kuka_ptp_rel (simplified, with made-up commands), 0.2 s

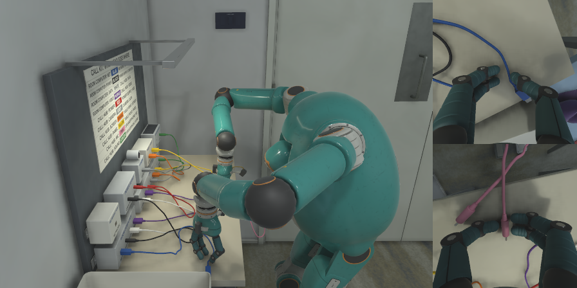R joints 88 54 -90 128 70 -75 15, 337 -116 -1, 5 0 -100, 14 99 1, 17, tips 0 -18 129, 12 16 130, -12 17 131. L joints 83 75 -84 123 80 -71 28, 384 240 16, 0 0 -100, -77 64 0, 17, tips 0 18 145, 12 -16 146, -12 -16 146. Torso joints 460. Base. Camera 339 1010 682, 2 -93 -38, -100 -2 -1

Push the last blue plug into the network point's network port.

R: GRIP(17.5)
R: SET_thumb({thumb_x 0.0, thumb_y 0.9, thumb_z 1.1})
R: SET_index({index_x 0.0, index_y -0.9, index_z 1.0})
R: SET_middle({middle_x 0.0, middle_y -1.7, middle_z 0.4})
L: PTP_REL {A1 0.04, A2 0.02, A3 0.01, A4 0.02, A5 0.05, A6 -0.02, A7 -0.01}
L: GRIP(21.1)
